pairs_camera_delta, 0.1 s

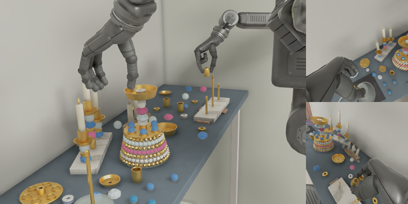R 208 -126 1397, 6 100 -5, -100 5 -2, 10, tips 15 29 124, 15 62 126, 7 45 63, -10 42 56, -22 42 51. L -73 -40 702, 13 87 48, 91 9 -40, 47, tips 15 -16 124, 21 -78 126, 4 -78 125, -12 -78 122, -27 -80 109. Base. Camera 518, -5 -95 -32

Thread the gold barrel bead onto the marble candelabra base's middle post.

R: position x=+15 y=-20 z=+25 rotation rx=-0.3 ry=-1.3 rz=-0.8 grip=-10 thumb thumb_x=+2 thumb_y=+14 thumb_z=-4 index index_x=+2 index_y=-13 index_z=-5 middle middle_x=+0 middle_y=+0 middle_z=+0 ring ring_x=+0 ring_y=+0 ring_z=+0 little little_x=+1 little_y=-1 little_z=+0 | L: position x=+0 y=+0 z=+0 grip=+1 thumb thumb_x=+0 thumb_y=+0 thumb_z=+0 index index_x=+0 index_y=+0 index_z=+0 middle middle_x=+0 middle_y=+0 middle_z=+0 ring ring_x=+0 ring_y=+0 ring_z=+0 little little_x=+0 little_y=+0 little_z=+0 | base forward=+0 left=+0 turn_left=+0.0
